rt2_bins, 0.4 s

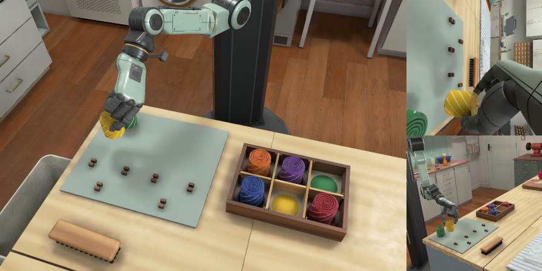R 506 -488 128, 13 -68 -72, 98 19 0, 31, tips 19 20 149, 20 89 150, 8 52 79, -14 50 70. Camera 1175 -313 801, -64 6 -76, 13 99 -3

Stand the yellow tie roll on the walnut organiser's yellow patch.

0 161 182 147 128 128 136 219 128 128 128 128 128 128 128 129 127 128 128 128
